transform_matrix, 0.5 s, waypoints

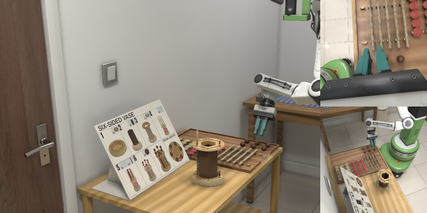R 552 215 94, 5 59 -80, 100 1 7, 17. Base. Camera -40 2018 774, 50 -82 -28, -86 -51 -3
matrix: -0.049 0.998 0.047 0.552 0.804 0.011 0.595 0.215 0.593 0.067 -0.803 0.094; gripper: 0.017
base: 0.000 0.000 0.000

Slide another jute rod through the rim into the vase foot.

matrix: 0.041 0.998 0.040 0.548 0.764 -0.058 0.642 0.194 0.644 0.004 -0.765 0.061
